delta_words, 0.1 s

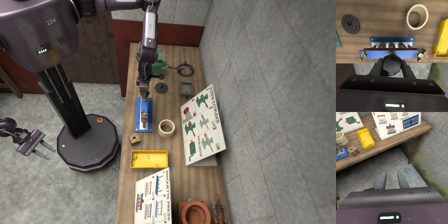R -434 946 344, 66 71 -25, -35 0 -94, 31. L -25 927 724, 1 100 0, -5 0 -100, 51. Base. Camera 1162, 10 83 54, 99 -12 0

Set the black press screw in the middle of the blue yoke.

R right 0 L down 17 away 1 tipaway 0 close 10 B500500500
